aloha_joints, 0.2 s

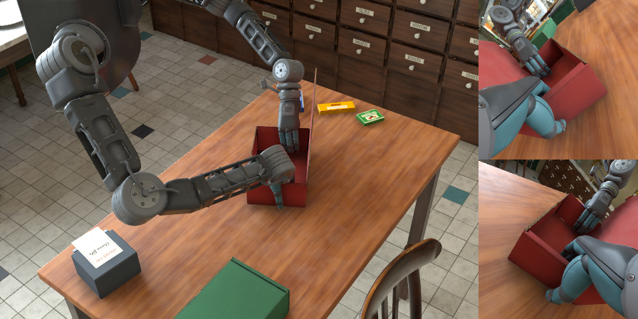R joints 37 37 -61 89 76 -56 -60, 485 -106 819, 11 -4 -99, -3 100 -4, 52, tips 15 13 124, 21 80 125, 4 80 125, -13 81 121. L joints 49 45 -79 91 90 -41 -61, 486 113 824, 14 -3 -99, -1 100 -4, 18, tips 15 -33 122, 21 -66 124, 4 -66 124, -12 -68 121. Torso joints 425. Base. Camera 597 -1230 1914, -15 75 -65, 99 16 -5
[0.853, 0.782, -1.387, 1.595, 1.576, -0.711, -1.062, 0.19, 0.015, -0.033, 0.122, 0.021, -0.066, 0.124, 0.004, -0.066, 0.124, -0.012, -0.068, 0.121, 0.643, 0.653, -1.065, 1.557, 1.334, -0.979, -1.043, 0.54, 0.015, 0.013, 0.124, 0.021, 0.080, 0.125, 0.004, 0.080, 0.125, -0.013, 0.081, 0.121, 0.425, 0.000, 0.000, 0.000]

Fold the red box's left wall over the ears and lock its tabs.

[0.808, 0.801, -1.342, 1.583, 1.688, -0.695, -1.180, 0.00, 0.018, -0.056, 0.114, 0.021, -0.051, 0.120, 0.005, -0.057, 0.121, -0.012, -0.064, 0.121, 0.638, 0.642, -1.084, 1.551, 1.295, -0.968, -1.021, 0.62, 0.015, 0.014, 0.124, 0.021, 0.097, 0.124, 0.004, 0.080, 0.125, -0.013, 0.081, 0.121, 0.425, 0.000, 0.000, 0.000]
